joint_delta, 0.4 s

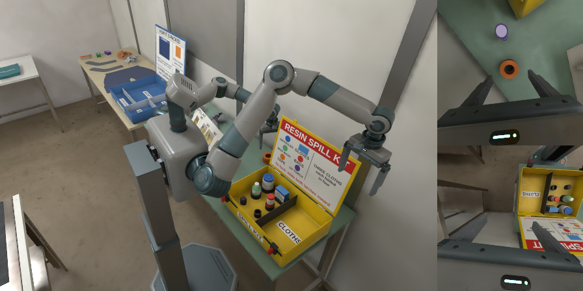R joints 137 -10 119 94 43 75 116, 541 -479 1345, 0 0 -100, 0 100 0, 128. L joints 88 30 -107 83 -89 73 -55, 676 184 987, -1 0 -100, -94 33 1, 100. Torso joints 854. Base. Camera -215 -876 2094, 35 69 -63, 88 -48 -4

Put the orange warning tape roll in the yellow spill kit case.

R499500501501501499499500 L474490488480481470498500 T501 B500500500
